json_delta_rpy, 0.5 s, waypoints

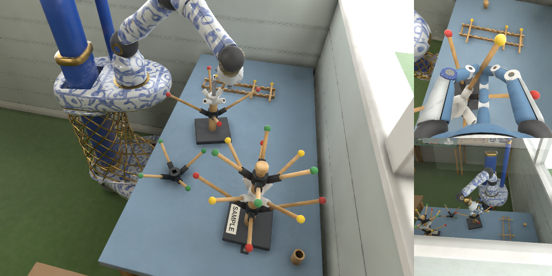R 495 -159 219, 1 70 -72, 88 -34 -32, 4, tips 0 -15 146, 6 5 144, -5 5 145. Base. Camera 469 -1070 819, -4 70 -71, 100 7 1

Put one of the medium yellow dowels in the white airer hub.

{"arm": {"position": {"x": -0.3, "y": -8.2, "z": 7.1}, "rotation": {"roll": 0.0, "pitch": 0.3, "yaw": -0.3}, "grip": 0.08, "thumb": {"thumb_x": 0.0, "thumb_y": -4.4, "thumb_z": -0.4}, "index": {"index_x": 3.1, "index_y": 1.7, "index_z": -0.3}, "middle": {"middle_x": -3.7, "middle_y": 2.1, "middle_z": -0.3}}, "base": {"forward": 0.2, "left": 0.0, "turn_left": 0.0}}
